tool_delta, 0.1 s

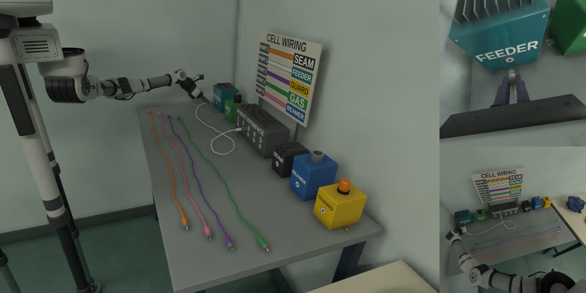R -58 531 1531, 68 69 24, 33 0 -94, 14. Base. Camera 583, 1 48 88, 100 -3 0

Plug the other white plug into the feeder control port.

R504500506500500500486 B500500500
